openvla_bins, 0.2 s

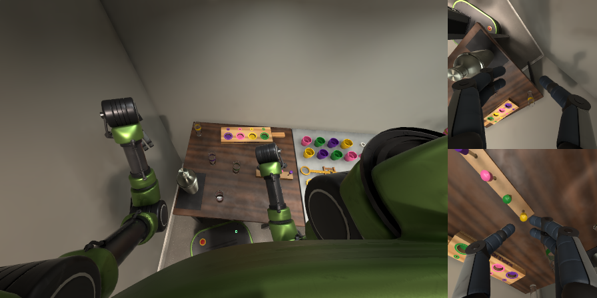R 206 83 833, 0 50 86, -64 66 -39, 23, tips 0 -21 146, 12 20 147, -12 19 147. L -327 -36 670, 0 50 87, -66 -66 37, 56, tips 0 37 146, 12 -35 146, -12 -35 146. Base. Head -15 60. Camera 885, 0 -50 -87

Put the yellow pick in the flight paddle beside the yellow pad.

127 134 138 129 128 128 46 128 128 128 128 128 128 128 128 128 128 128 128 128 128 128 113 128 128 128 128 128 128 128 128 128 128 128 128 128 128
